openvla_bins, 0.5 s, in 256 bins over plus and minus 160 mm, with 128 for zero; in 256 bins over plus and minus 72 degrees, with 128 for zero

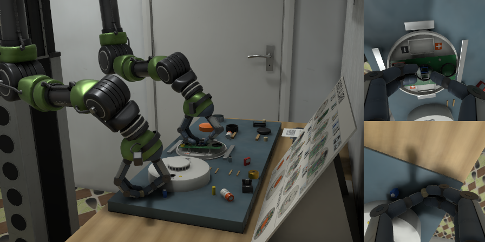R -89 167 873, -2 97 25, -100 0 -10, 2, tips 0 -10 129, 12 11 130, -12 6 129. L 57 68 1129, 9 96 25, 86 4 -50, 21, tips 0 19 128, 12 -19 131, -12 -20 131. Base. Camera 431, -3 -96 -28

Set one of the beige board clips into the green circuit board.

128 128 128 128 128 128 1 128 128 128 128 128 128 128 128 128 128 135 130 128 128 128 14 128 129 129 128 127 128 128 127 128 128 128 128
